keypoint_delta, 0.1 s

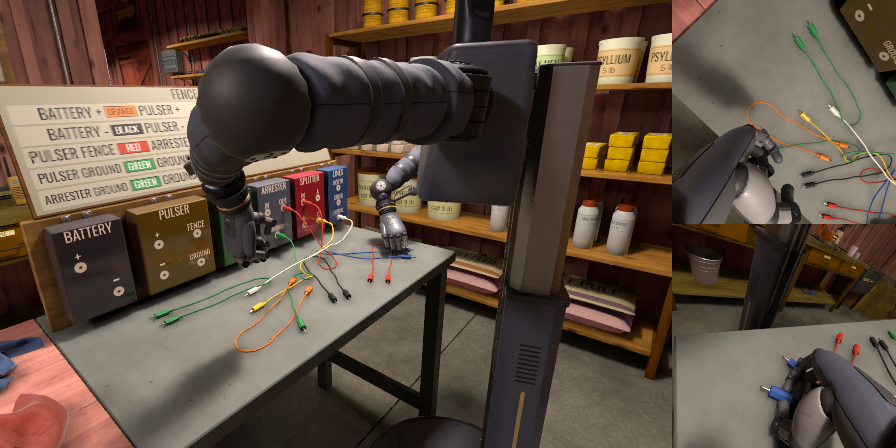R 207 475 1125, 22 98 1, 6 0 -100, 1, tips 18 34 106, 19 57 108, 7 44 70, -10 40 61, -21 40 56. L -144 278 723, 54 48 69, 41 -87 29, 17, tips 17 -25 107, 17 -69 108, 7 -44 75, -10 -41 66, -21 -39 59. Base. Camera 471, -1 31 95, 100 2 0

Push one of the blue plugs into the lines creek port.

R500500500501500495500500504t501511495i502488494m500500497r500500497l500500498 L500500500498504499502496501t500500500i500500500m500500500r500500500l500500499 B500500500
